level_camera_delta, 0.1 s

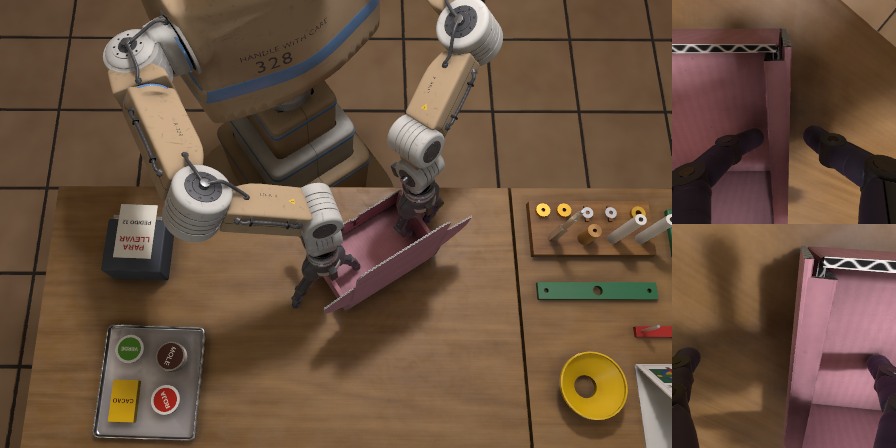R -14 1282 280, 4 98 -18, 84 7 54, 126, tips 0 -75 146, 0 75 146. L 179 1270 408, 11 98 -14, 83 -1 57, 31, tips 0 23 146, 0 -24 147. Base. Camera 2103, 0 95 31, 100 0 0

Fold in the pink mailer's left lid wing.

R499509501499501502500t500500500i500500500 L499484498500500500499t500500500i500501500
